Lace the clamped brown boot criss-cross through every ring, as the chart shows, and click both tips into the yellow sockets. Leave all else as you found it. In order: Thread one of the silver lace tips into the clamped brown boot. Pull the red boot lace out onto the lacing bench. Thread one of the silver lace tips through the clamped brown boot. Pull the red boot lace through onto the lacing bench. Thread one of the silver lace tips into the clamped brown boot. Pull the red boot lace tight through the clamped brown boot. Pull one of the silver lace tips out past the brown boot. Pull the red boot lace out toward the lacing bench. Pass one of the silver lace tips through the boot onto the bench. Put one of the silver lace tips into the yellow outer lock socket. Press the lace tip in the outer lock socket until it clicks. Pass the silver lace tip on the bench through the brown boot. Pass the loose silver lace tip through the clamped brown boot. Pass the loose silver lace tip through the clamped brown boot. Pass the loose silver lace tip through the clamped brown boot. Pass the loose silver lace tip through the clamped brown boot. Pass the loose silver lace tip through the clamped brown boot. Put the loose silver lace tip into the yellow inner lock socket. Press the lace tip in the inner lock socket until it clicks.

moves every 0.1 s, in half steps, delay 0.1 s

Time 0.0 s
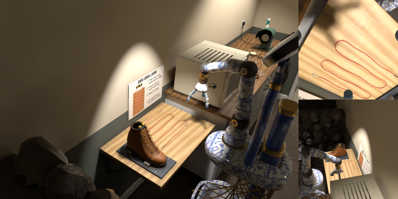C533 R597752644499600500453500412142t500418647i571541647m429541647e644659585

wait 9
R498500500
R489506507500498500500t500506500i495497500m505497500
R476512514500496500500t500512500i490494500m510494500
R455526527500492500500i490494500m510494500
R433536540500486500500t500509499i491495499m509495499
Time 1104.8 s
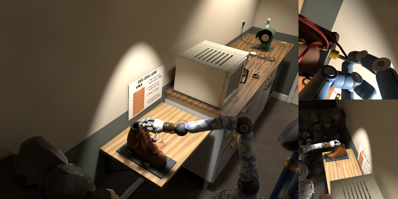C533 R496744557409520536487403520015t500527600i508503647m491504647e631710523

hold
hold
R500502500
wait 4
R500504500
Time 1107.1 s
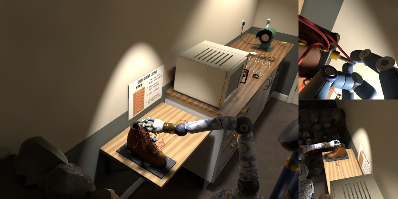C533 R496744557409520536487403520021t500527599i512506647m487507647e631710523

hold
hold
Rt500500501
hold
Rt500500502
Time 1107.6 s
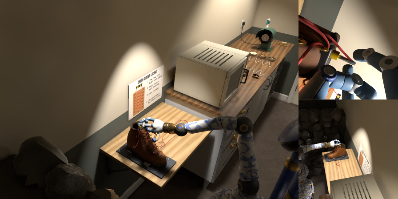C533 R496744557409520536487403520025t500528599i515508647m485508647e631710523

Rt500501502
Rt500501503
R500498500
R500490500
R500480500
R500474500
R498474500499502496500
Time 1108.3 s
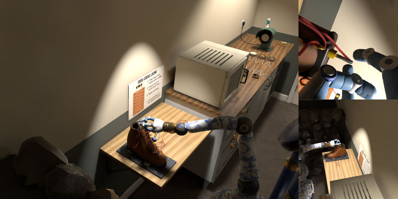C533 R496742557409520537487403520026t500528602i515508647m485508647e631710522

R497484503498508490500e481486447
R494480501497510488500e476486440
R495480505499512488500
R491472506499518486500
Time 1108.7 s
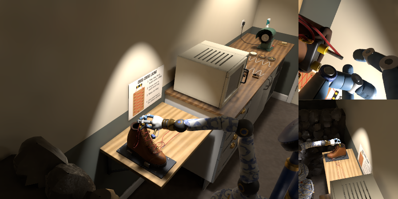C533 R495738558412525540482404522026t500529602i515508647m485508647e628707512

R486472509498526476500e464512504
R483478508497528468500
R481486508496524472500
R475494518498518482500
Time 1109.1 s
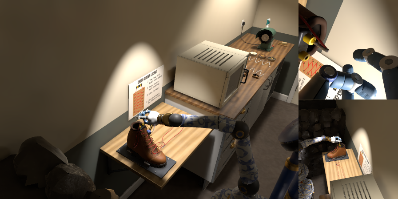C533 R493733560424539552471408526026t500528602i515508647m485508647e621709511

R464504529500510492500
R455510535
R453512538
R457516537
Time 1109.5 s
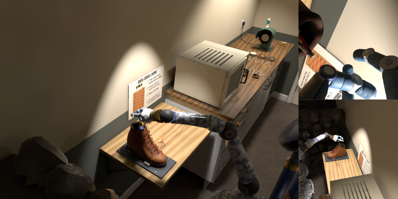C533 R486733565432546557466411530026t500529602i515508647m485508647e609716517

R463516533
R471516525
R484518512
R495514505
